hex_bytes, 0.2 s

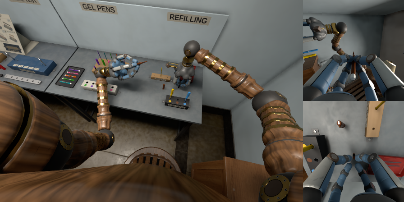R 206 704 538, 0 100 0, 85 0 53, 21, tips 0 -20 179, 21 0 179, 0 20 179, -20 0 179. L -85 481 489, 87 -46 -19, -21 -68 70, 6, tips 0 13 178, 13 0 179, 0 -13 179, -13 0 178. Camera 772, 0 88 48, 100 0 0

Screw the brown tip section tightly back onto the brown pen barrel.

8068038A5800800800E4F800800800800800800800800800800800800800800800800800800FFF80080380C7F280A8008008008007F1805810
